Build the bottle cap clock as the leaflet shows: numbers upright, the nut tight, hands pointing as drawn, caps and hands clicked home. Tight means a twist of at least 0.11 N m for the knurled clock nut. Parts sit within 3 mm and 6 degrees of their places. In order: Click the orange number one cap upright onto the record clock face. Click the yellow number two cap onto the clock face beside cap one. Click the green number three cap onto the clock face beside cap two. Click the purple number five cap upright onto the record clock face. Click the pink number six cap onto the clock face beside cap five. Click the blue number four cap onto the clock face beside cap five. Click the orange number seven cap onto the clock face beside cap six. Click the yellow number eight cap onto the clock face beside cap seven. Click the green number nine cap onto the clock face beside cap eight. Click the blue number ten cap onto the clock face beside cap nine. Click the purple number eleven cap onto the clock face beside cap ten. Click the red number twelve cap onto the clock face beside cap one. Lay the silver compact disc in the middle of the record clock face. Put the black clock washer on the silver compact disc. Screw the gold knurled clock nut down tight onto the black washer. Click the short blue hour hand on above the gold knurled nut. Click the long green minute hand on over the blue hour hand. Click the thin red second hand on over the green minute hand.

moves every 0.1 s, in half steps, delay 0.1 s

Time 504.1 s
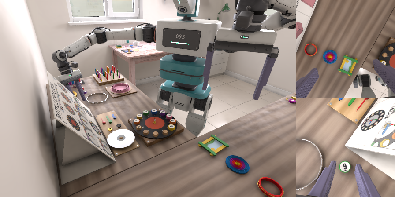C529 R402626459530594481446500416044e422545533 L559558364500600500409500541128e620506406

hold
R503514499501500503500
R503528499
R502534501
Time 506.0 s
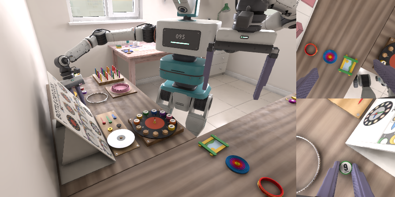C529 R403631459528594481445500416028e422546533 L559558364500600500409500541128e620506406

R510410495500536500500e499464547
R534416483500556500500e506468558
R556432472500572500500e508480557
R566450463500578500500e508484542
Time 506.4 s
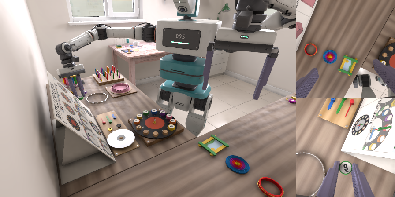C529 R408613457520594473421499439028e423540545 L559558364500600500409500541128e620506406

R572470459499578497500
R575484456499576497500
R572490453499572497500
R569496449499570497500
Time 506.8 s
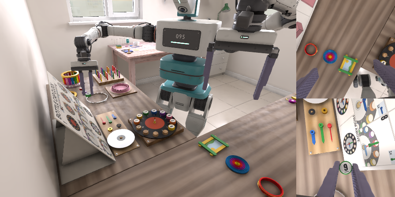C529 R423607447502594466400499491028e423538544 L559558364500600500409500541128e620506406

R567500449499572497500
R566502446501574498500e500480399
R568500440500578500500e510482375
R569498432500582500500e525492353
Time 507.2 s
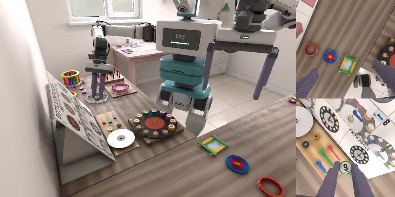C529 R436607437487594469407500537028e422535530 L559558364500600500409500541128e620506406

R573500421498592499500e548496332
R575502411498598499500e574496325
R571502410497596501500
R564500413497590501500
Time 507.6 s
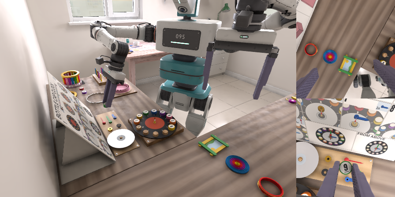C529 R453607418469594487459499591028e438534486 L559558364500600500409500541128e620505406

R554500422497578501500
R544504431498566499500
R536506441498558499500
R525514458497544501500
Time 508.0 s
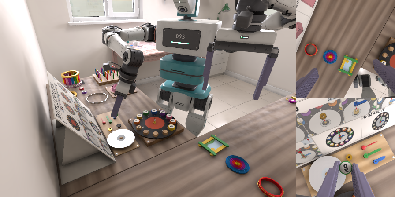C529 R463607403466594504510499600028e456537469 L559558364500600500409500541128e620505406

R511516476497528501500
R502510490
R500504496498502499500
hold
